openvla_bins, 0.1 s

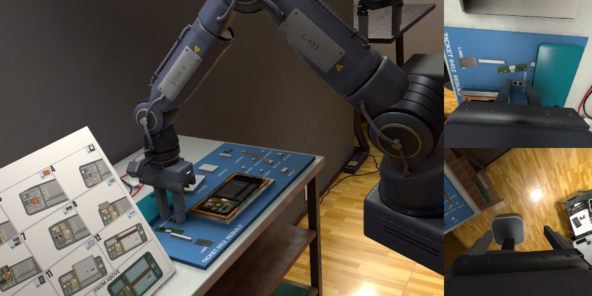R 403 -286 1313, 10 92 39, 82 -30 49, 110. L -102 138 1063, 10 92 39, -83 -14 54, 30. Base. Camera 557, -10 -91 -39

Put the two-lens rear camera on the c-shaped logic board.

128 128 128 128 128 128 255 128 129 128 128 128 128 70 128 128 128
